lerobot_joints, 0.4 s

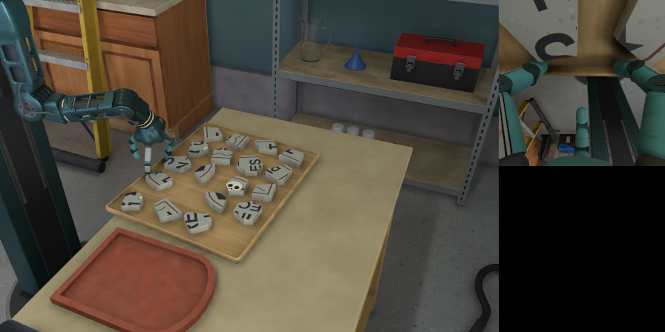R joints -19 -7 107 28 -76 142, 327 145 25, -15 0 -99, -52 -85 7, 91, tips 0 -57 153, 46 26 152, -45 26 153. Torso joints 778. Base. Camera 1158 -827 899, -36 72 -59, 90 44 -2
{"j1.pos": -18.9, "j2.pos": -6.9, "j3.pos": 106.6, "j4.pos": 27.6, "j5.pos": -75.8, "j6.pos": 142.1, "grip.pos": 62, "thumb_x.pos": 0.0, "thumb_y.pos": -57.4, "thumb_z.pos": 152.6, "index_x.pos": 45.6, "index_y.pos": 26.3, "index_z.pos": 152.2, "middle_x.pos": -44.5, "middle_y.pos": 25.7, "middle_z.pos": 152.6, "t1.pos": 778.3, "forward.pos": 0.0, "left.pos": 0.0, "turn_left.pos": 0.0}

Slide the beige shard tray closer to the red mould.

{"j1.pos": -18.3, "j2.pos": -9.4, "j3.pos": 108.4, "j4.pos": 28.3, "j5.pos": -76.5, "j6.pos": 141.4, "grip.pos": 60, "thumb_x.pos": 0.0, "thumb_y.pos": -53.6, "thumb_z.pos": 152.7, "index_x.pos": 44.8, "index_y.pos": 26.0, "index_z.pos": 152.2, "middle_x.pos": -44.4, "middle_y.pos": 25.2, "middle_z.pos": 152.5, "t1.pos": 778.2, "forward.pos": 0.0, "left.pos": 0.0, "turn_left.pos": 0.0}
